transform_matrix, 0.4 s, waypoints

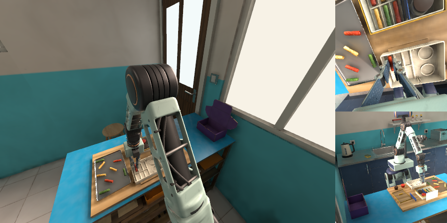R 449 57 63, -1 10 -100, -2 -100 -10, 12. Base. Camera -2 90 687, 75 -42 -51, -49 -87 0
matrix: 1.000 -0.017 -0.009 0.449 -0.016 -0.995 0.096 0.057 -0.010 -0.095 -0.995 0.063; gripper: 0.012
base: 0.000 0.000 0.000

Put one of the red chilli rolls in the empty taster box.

matrix: 1.000 -0.016 -0.008 0.449 -0.015 -0.995 0.099 0.057 -0.009 -0.099 -0.995 0.054
